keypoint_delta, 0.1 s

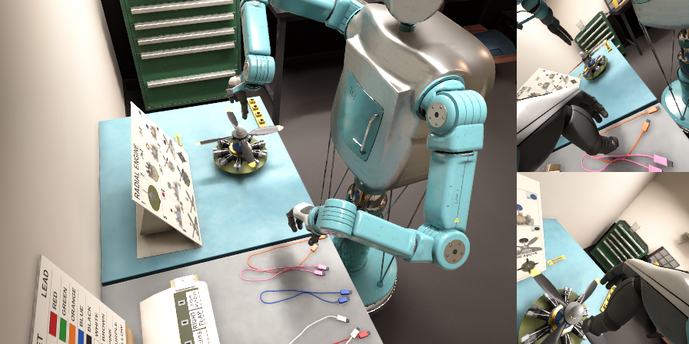R -48 730 979, -1 100 3, -41 -3 91, 70, tips 15 4 124, 21 89 125, 4 89 125. L 135 849 593, 0 100 0, 53 0 -85, 40, tips 15 -19 124, 21 -74 126, 4 -74 125. Base. Camera 962, 1 72 69, 100 -2 0

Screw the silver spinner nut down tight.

R499481500503501496499500504t500500500i500500500m500500500 L500500500t500500500i500500500m500500500 B500500500
